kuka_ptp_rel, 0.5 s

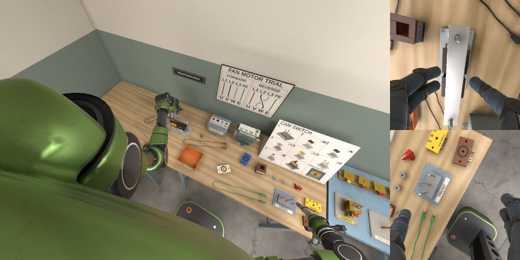R joints 52 -21 123 45 -86 91, 339 -401 197, 22 -14 -97, -80 -59 -10, 126, tips 0 -75 146, 12 74 147, -12 74 147. L joints 31 19 74 21 -58 147, 584 479 147, 0 -1 -100, 100 5 0, 41, tips 0 30 145, 12 -29 146, -12 -29 146. Torso joints 841. Camera 93 36 983, 46 26 -85, 50 -87 0

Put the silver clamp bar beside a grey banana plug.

L: PTP_REL {A1 -0.11, A2 -0.01, A3 -1.34, A4 -0.10, A5 1.60, A6 -0.37}
L: GRIP(36.7)
L: SET_thumb({thumb_x 0.0, thumb_y -3.9, thumb_z 0.0})
L: SET_index({index_x 0.0, index_y 4.1, index_z 0.1})
L: SET_middle({middle_x 0.0, middle_y 4.1, middle_z 0.1})
